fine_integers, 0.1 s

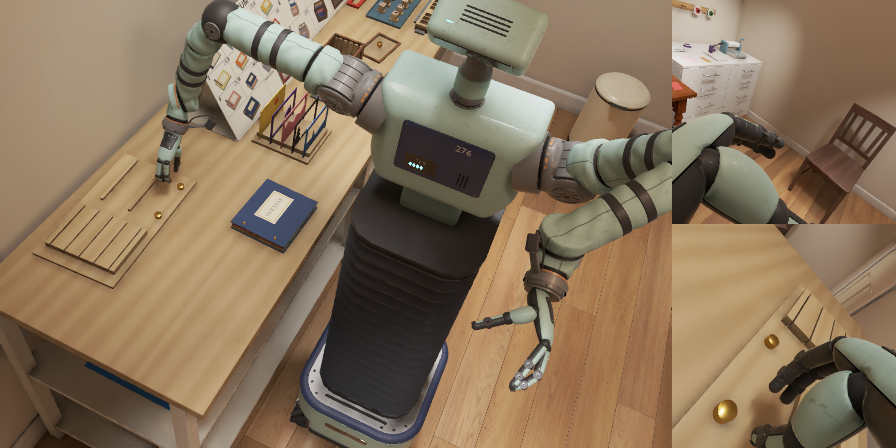R 96 -648 58, 0 0 -100, 100 0 0, 29, tips 13 18 105, 20 60 105, 6 60 105. L 497 205 498, 68 -58 -44, -61 -78 9, 81, tips 13 10 103, 18 -89 104, 3 -89 105. Base. Camera 1059 99 1322, -62 -18 -76, -41 90 11
9584,-64782,5763,-22220,-22155,-27,2872,1272,1849,10457,2036,5974,10536,563,5989,10536,49709,20537,49805,22548,-7096,13532,8060,1270,1026,10333,1784,-8898,10428,341,-8947,10526,0,0,0

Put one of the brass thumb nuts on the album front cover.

9271,-63443,4569,-22173,-22302,-74,2902,1280,1829,10458,2033,5978,10534,561,6051,10573,49704,20529,49806,22543,-7087,13527,8060,1269,1025,10334,1784,-8896,10429,341,-8945,10527,-4,-2,2
